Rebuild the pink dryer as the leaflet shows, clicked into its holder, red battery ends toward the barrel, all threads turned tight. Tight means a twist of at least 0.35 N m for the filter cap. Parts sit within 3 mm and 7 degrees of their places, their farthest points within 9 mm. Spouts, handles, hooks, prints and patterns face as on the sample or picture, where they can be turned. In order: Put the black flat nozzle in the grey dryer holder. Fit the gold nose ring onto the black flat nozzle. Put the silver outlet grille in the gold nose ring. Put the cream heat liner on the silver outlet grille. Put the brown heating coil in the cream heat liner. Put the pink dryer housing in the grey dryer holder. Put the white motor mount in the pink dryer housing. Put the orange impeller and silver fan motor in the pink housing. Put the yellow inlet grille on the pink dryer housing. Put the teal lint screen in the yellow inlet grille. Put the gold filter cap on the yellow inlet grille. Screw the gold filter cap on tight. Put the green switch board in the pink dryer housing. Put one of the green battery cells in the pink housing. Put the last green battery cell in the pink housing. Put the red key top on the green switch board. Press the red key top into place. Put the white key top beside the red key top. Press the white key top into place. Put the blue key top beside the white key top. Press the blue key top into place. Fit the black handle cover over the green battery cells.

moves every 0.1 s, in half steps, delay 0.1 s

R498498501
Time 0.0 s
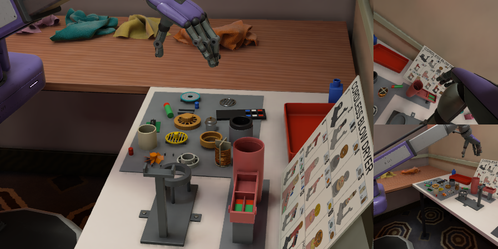C529 R496613525500600500594500467093t515490622i521603619m504605623r487605619l472601598e451574545

hold
Ri501500500r500493502l500498501
Ri502500500m501500500r500464501l501481507
Rm502500500r501442485l504457503
Ri502500500m502500500r503438464l509439482
Rr504460461l509450468
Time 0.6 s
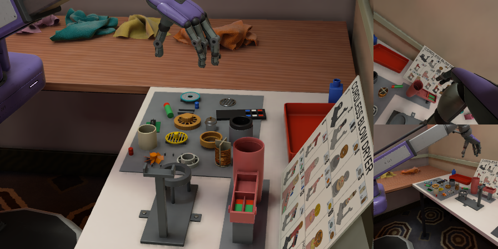C529 R496613525500600500594500467093t515490622i523603619m505605623r487572621l473583605e451574545

Rr503482471l507473470
Rl503492483
Rr500499495
Rr500500498l501499497 B500497500
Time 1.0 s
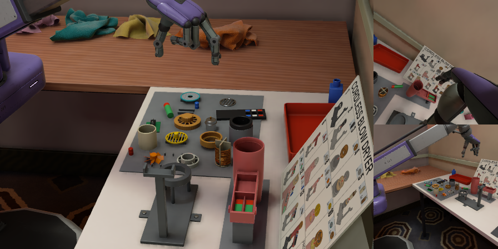C529 R496613525500600500594500467093t515490622i524603619m506605623r491532581l481533574e451574545

Rr500500498 B501489500
B501479500
B502468500
B502458500
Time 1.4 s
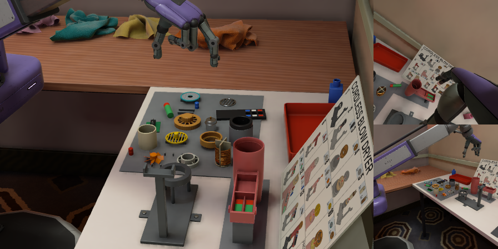C529 R495613521500600500594500467093t515490622i524603619m506605623r491532579l481532571e449574540

B503450500
B503444499
B504439499
B504435500
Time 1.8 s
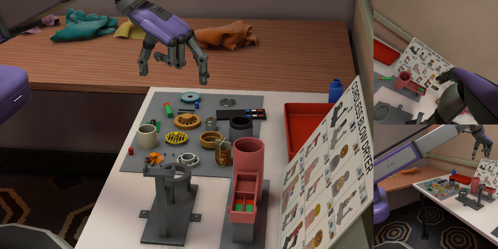C529 R489613500500600500594500467093t515490622i524603619m506605623r491532579l481532571e444574520

B504433500
B504433500
B504436500
B503439500
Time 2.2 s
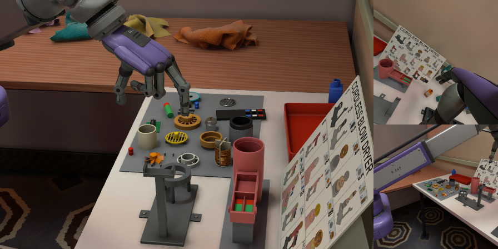C529 R480613472500600500594500467093t515490622i524603619m506605623r491532579l481532571e436574493

B503445499
R498498501 B503453499
B502460500
B501470500
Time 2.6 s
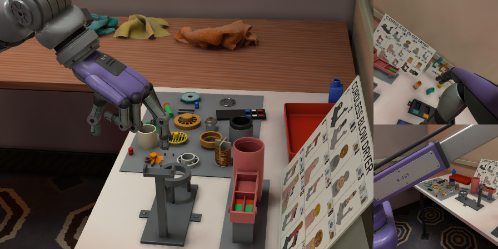C529 R474613448500600500594500467093t515490622i524603619m506605623r491532579l481532571e429574469

B501480500
B501491500
hold
hold
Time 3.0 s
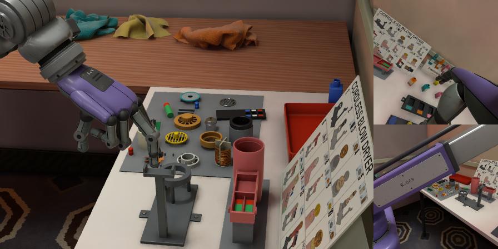C529 R471613439500600500594500467093t515490622i524603619m506605623r491532579l481532571e426574460

hold
hold
R504504514t500501500m500499500
R510510529t500505500i500496501m500496500
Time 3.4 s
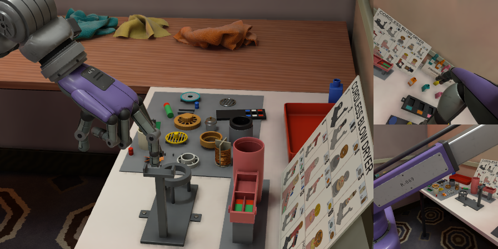C529 R471613440500600500594500467093t515490622i524603619m506605623r491532579l481532571e426574460

R517518548500498500500t500508500i500493502m500492500
R522522562t500510500i500491503m500490500
R529530581500496500500t500510500i500493502m500489500
R534534592500496500500t500505500i500493502m500495500
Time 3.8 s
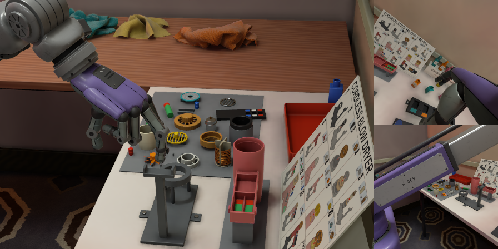C529 R474616448500600500595500467085t515498622i524597621m506598623r491532579l481532571e429577467

R537538600500496500500t500504500i500498501m500496500
R538538602502496499500t500501500i500497501m501500500
R538538602502496499500t500505500i499495501m500497500r500499498l501500499
R538538602500496500500t500499500i500499500m500499500r500500499l501500500
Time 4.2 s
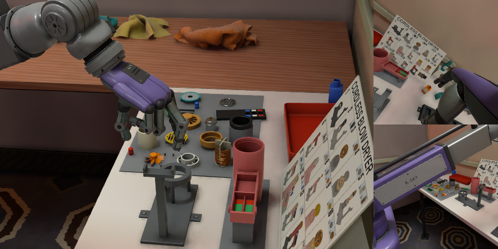C529 R482624468500600500595500470073t515504622i524592622m506592623r491532579l481532571e434584483

R538538602500496500500t500503500i500498500m500497500
R538540602502496499500t500499500i500502500m500500499
R538538602502496499500m500501500
R538538602502496499500m500501500
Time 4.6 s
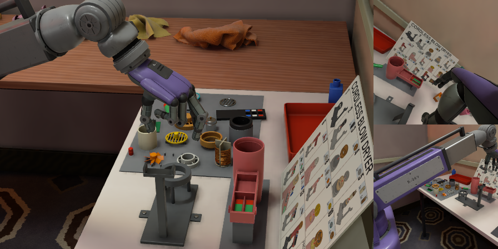C529 R490632488500600500596500472068t515506622i524589623m506589623r491532578l482532570e440590500

R538538602499496498500
R537538600500496500500
R537538600502496499500
R537538600502496499500
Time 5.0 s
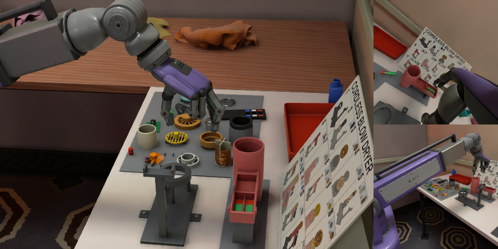C529 R498640508500600499597500475071t515505622i524590623m506591623r491532578l482532570e447597517

R537538600502496499500
R538538602502496499500
R538538602502496499500
R537538600500496500500
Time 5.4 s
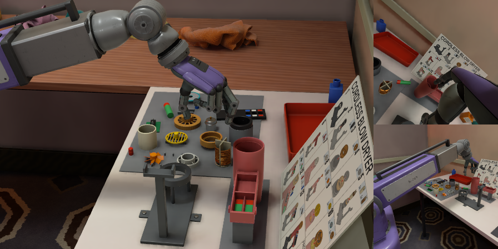C529 R506648529500600500597500477071t515505622i524590623m506591623r491532578l482532570e454604533

R537538600500496500500
R537536600502496499500
R538538602502496499500
R537536600502496499500
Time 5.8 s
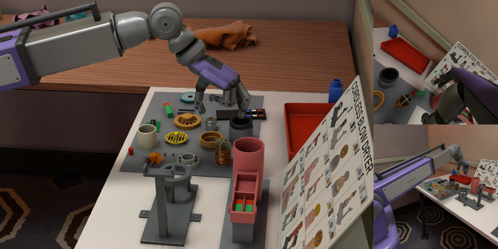C529 R514656549499600500598500480071t515505622i524590623m506591623r491532578l482532570e461611550

R536536596502496499500
R534534592502496499500
R528530580500496500500
R524524566
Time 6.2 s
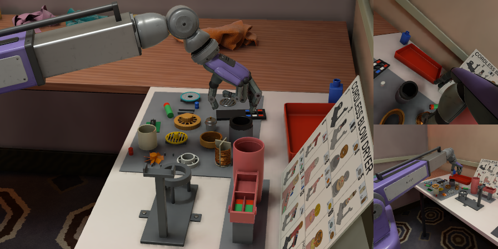C529 R522664569499600500598501482071t515505622i524590623m506591623r491532578l482532570e469617565

R517516548501498497500
R512512533
R504504517502498499500
hold
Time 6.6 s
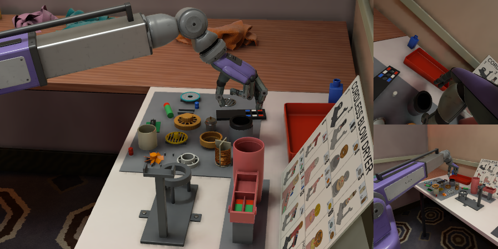C529 R526668580500600500599500484071t515505622i524590623m506591623r491532578l482532570e473621575

hold
hold
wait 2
R498494497
hold
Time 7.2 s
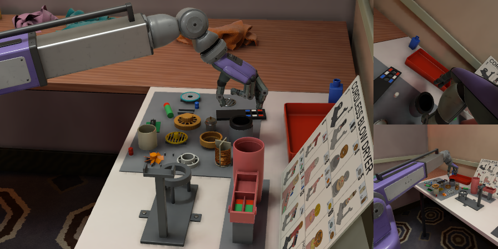C529 R526668580500600500599500484071t515505622i524590623m506591623r491532578l482532570e473621575

hold
hold
R498512497
R497526495
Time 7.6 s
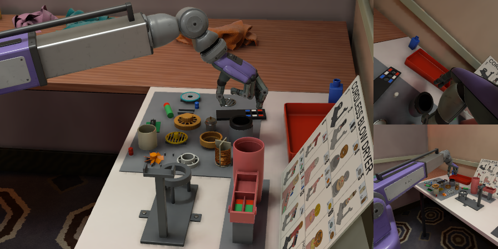C529 R526669580500600500599500484071t515505622i524590623m506591623r491532578l482532570e473621575

R497534495
R497532495
R498528497
R496524498
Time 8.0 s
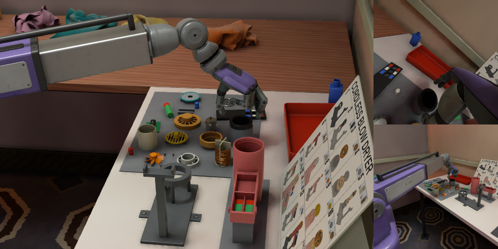C529 R526675579500600500599500484071t515505622i524590623m506591623r491532578l482532570e473626574

R497518499
R497512499
R499506498
hold
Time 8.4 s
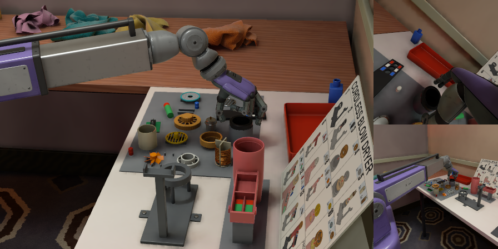C529 R526679579500600500599500484071t515505622i524590623m506591623r491532578l482532570e473630574

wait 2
R497496499500502500500t500504500i500497500m500496500
Rt500505500i500496500m500495500
Rt500505500i500495500m500495500
Ri500494500m500495500
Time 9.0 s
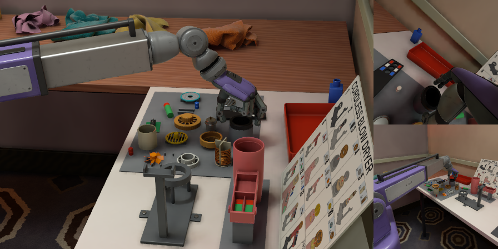C529 R525679579500600500599500483066t515507622i523588623m506588623r491532578l482532570e473630574

Rt500502500i500493500m500495500
Ri500493500m500495500
Rt500502500i500493500m500495500
Rt500503500i500499500m500495500
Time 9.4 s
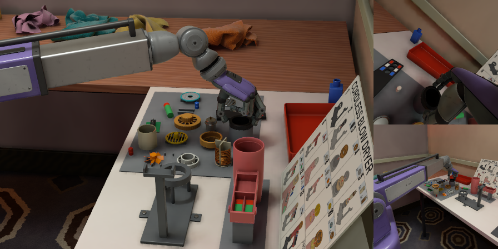C529 R526679579500600500599500483055t515511622i524580623m506581623r491532578l482532570e473630574

Rt500504500m500498500
Rt500504500m500501500
Rt500504499i500496500m500497499
Rt500513498i499491500m500491498r500499496l501500498
Rt501521495i499486499m500486497l502499496
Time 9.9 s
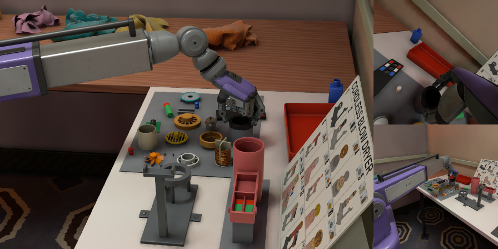C529 R526679579500600500599500483050t515514622i524580623m506580623r491531578l482532570e473630574

Rt502523495i499486499m500486497r500499496
Rt502524495i499486499m500486497r500499496l502499496
Rr500499496l501499496
Rr500499496l501499496
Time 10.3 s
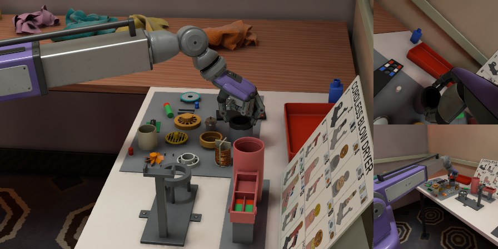C529 R526679579500600500599500483048t516515622i524578623m507578623r492530573l483530565e473629574

R497492499r500499496l501500496
R497468499r500499496l501500497
R497440499
R497424499t501520494m499489497r500499496l501500498
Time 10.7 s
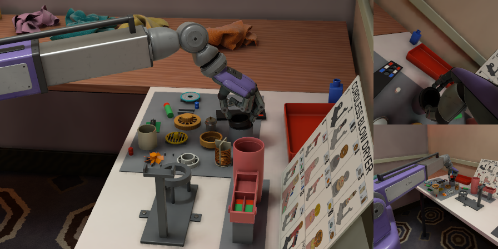C529 R526675579500600500599500483042t516519622i524576623m507576622r492529570l483530560e473628574

R495418492
R478424469m500491498r500500496l500501498
R458430444503500501500
R442442423504500499500
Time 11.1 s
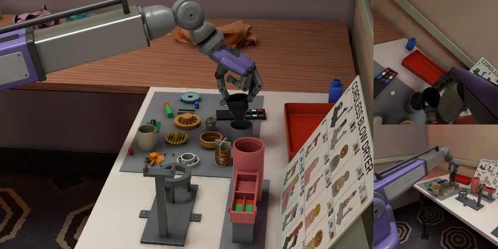C529 R522659574500600501599500483042t515519622i524575623m506575622r492529566l483531558e469612569

R437456412506500498500t502521494r500500497l501500499
R435468411507500500500
R434474410506500501500
R432482408506500501500
